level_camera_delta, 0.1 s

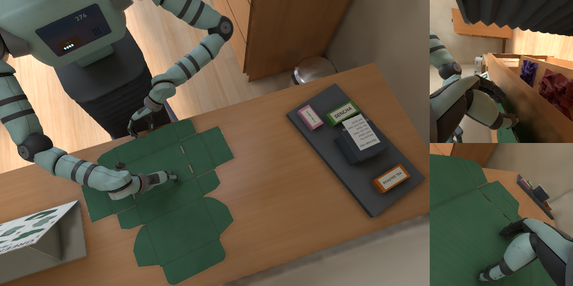R -216 969 211, 0 100 2, 94 0 34, 70, tips 14 -2 105, 18 80 105, 1 81 104. L -298 950 390, 0 77 -64, 98 12 15, 37, tips 17 -14 105, 18 -64 105, 3 -65 105. Base. Camera 983, -3 94 34, 100 3 0

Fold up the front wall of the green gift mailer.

R497511503501500501485t509505501i501499500m502499501 L511481475507490490502t488502499i500500500m499501500 B500500500
